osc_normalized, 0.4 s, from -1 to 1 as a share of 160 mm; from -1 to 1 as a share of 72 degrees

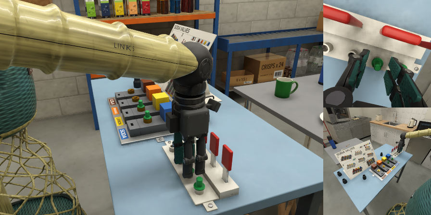R 618 -561 47, 0 -1 -100, 3 -100 1, 42. Base. Camera 445 -998 405, 23 88 -42, 96 -27 -4

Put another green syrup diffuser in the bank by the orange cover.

[0.002, -0.003, -0.007, 0.000, 0.000, 0.000, 0.96, 0.000, 0.000, 0.000]
